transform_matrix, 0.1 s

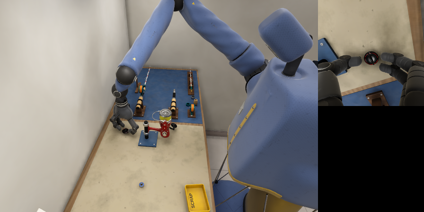R 717 33 16, 0 0 -100, 97 -26 0, 43, tips 0 -33 158, 15 32 161, -15 32 160. Camera 327 718 781, 22 -76 -61, -96 -28 0
matrix: 0.262 0.965 -0.004 0.717 0.965 -0.262 0.000 0.033 -0.001 -0.004 -1.000 0.016; gripper: 0.043; thumb: 0.000 -0.033 0.158; index: 0.015 0.032 0.161; middle: -0.015 0.032 0.160

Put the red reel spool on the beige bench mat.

matrix: 0.270 0.963 -0.005 0.717 0.963 -0.270 0.002 0.033 0.000 -0.005 -1.000 0.042; thumb: 0.000 -0.033 0.159; index: 0.015 0.032 0.160
